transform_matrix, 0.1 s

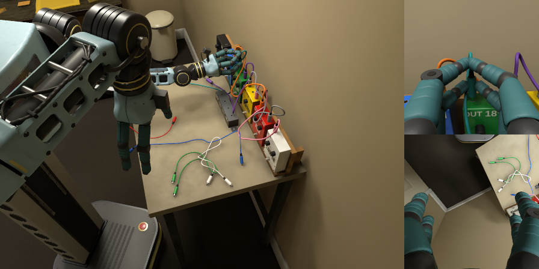R 407 -35 446, 0 0 -100, 0 100 0, 112, tips 19 -66 131, 19 66 131, -19 66 131, -19 -66 131. L 495 577 181, 87 47 12, 48 -87 -5, 0, tips 19 2 130, 19 -7 132, -19 -11 131, -19 12 130. Base. Camera 604 -349 888, -17 60 -78, 97 23 -4
right matrix: -1.000 0.000 0.001 0.407 0.000 1.000 0.002 -0.035 -0.001 0.002 -1.000 0.446; gripper: 0.112; thumb: 0.019 -0.066 0.131; index: 0.019 0.066 0.131; middle: -0.019 0.066 0.131; ring: -0.019 -0.066 0.131
left matrix: -0.075 0.483 0.873 0.495 -0.103 -0.874 0.475 0.577 0.992 -0.054 0.115 0.181; gripper: 0.000; thumb: 0.019 0.002 0.130; index: 0.019 -0.007 0.132; middle: -0.019 -0.011 0.131; ring: -0.019 0.012 0.130
base: 0.000 0.000 0.000

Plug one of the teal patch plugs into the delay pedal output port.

right matrix: -1.000 0.000 -0.002 0.410 0.000 1.000 -0.001 -0.032 0.002 -0.001 -1.000 0.445
left matrix: -0.056 0.480 0.876 0.497 -0.090 -0.876 0.474 0.578 0.994 -0.052 0.092 0.164; thumb: 0.019 -0.024 0.113; index: 0.019 0.032 0.101; middle: -0.019 0.026 0.105; ring: -0.019 -0.024 0.106
